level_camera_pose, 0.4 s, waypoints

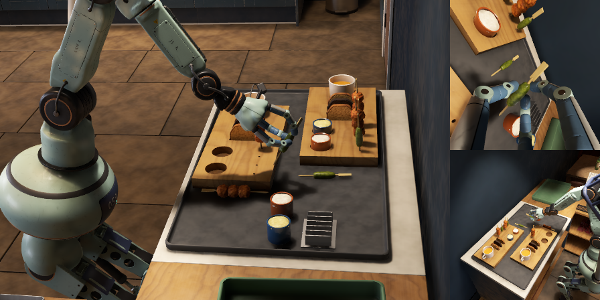R 99 884 1592, 79 60 -9, 24 -46 -86, 20, tips 0 -21 147, 15 9 146, -13 8 146. Base. Camera 1837, -4 50 87, 100 7 0
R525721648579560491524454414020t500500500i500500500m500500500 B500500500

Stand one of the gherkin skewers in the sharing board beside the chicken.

R516721660592532523536457417006t500505498i498496498m501498498
